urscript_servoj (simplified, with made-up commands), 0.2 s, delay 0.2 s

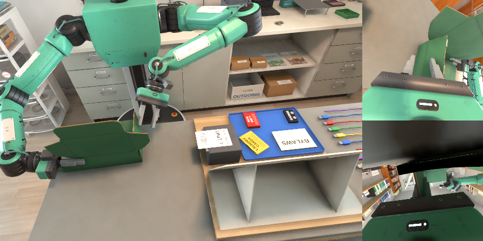R joints 55 45 -57 74 -35 66 -88, 680 -201 57, 5 98 -18, -100 5 -2, 3. L joints 105 36 -111 121 44 -51 119, 604 39 106, 65 -38 -66, 1 -87 50, 40. Torso joints 509. Base. Camera 1164 92 659, -70 9 -71, 18 98 -5
right: servoj([0.9576, 0.7940, -0.9946, 1.2901, -0.6177, 1.1446, -1.5334])
right: rq_move(249)
left: servoj([1.8259, 0.6224, -1.9345, 2.1072, 0.7652, -0.8935, 2.0777])
left: rq_move(163)
set_torso([0.509])
set_base([0.000, 0.000, 0.0000])

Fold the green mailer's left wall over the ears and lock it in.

right: servoj([0.9658, 0.7946, -1.0066, 1.2900, -0.6351, 1.1478, -1.5266])
right: rq_move(255)
left: servoj([1.7063, 0.6526, -1.8232, 2.1445, 0.8075, -0.9818, 2.4717])
left: rq_move(39)
set_torso([0.511])
set_base([0.000, 0.000, 0.0003])
